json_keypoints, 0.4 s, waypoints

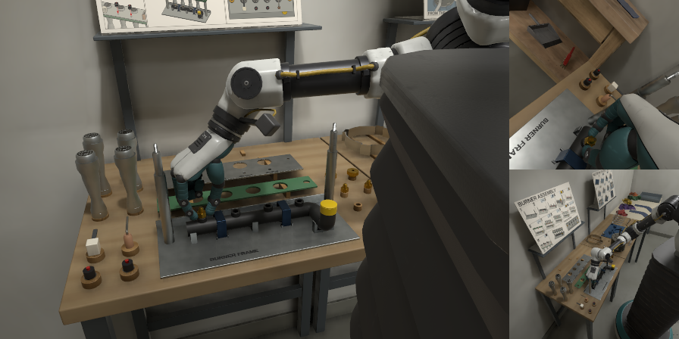R 363 -361 55, 0 -1 -100, 83 55 0, 4, tips 15 32 124, 16 61 125, 6 43 70, -10 40 62, -21 39 56. Base. Camera 191 156 393, 13 -89 -44, -99 -14 -2
{"arm": {"points": [363.2, -359.5, 174.7, 353.3, -367.6, 54.8, 373.6, -354.2, 54.7], "thumb": [14.8, 32.5, 124.0], "index": [15.5, 60.7, 125.4], "middle": [6.4, 42.9, 70.0], "ring": [-9.6, 39.9, 62.3], "little": [-21.3, 39.1, 56.4]}, "base": [0.0, 0.0, 0.000]}

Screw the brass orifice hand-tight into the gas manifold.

{"arm": {"points": [364.6, -360.5, 174.3, 354.7, -363.5, 54.4, 374.0, -358.2, 54.3], "thumb": [15.7, 41.6, 121.8], "index": [17.2, 51.7, 122.7], "middle": [6.0, 43.2, 71.4], "ring": [-10.0, 40.3, 63.4], "little": [-20.7, 39.3, 56.9]}}
